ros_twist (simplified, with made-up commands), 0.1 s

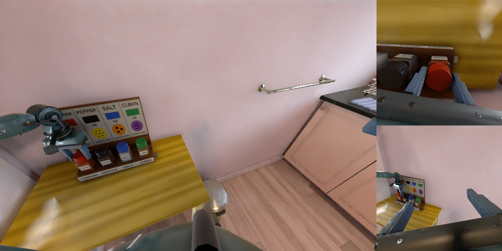R 300 -256 1367, 67 74 -7, 72 -63 28, 110. L 402 489 1022, 0 0 -100, -26 97 0, 50. Base. Camera 115 8 1449, 78 8 -62, 10 -100 0

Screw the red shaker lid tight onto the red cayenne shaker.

right_twist: {linear: {x: 0.000, y: 0.000, z: 0.000}, angular: {x: 0.00, y: 0.00, z: 0.00}}
right_gripper: {position: 0.110}
left_twist: {linear: {x: -0.004, y: 0.002, z: 0.000}, angular: {x: 0.05, y: 0.01, z: 0.37}}
left_gripper: {position: 0.058}
cmd_vel: {linear: {x: 0.000, y: 0.000}, angular: {z: 0.00}}
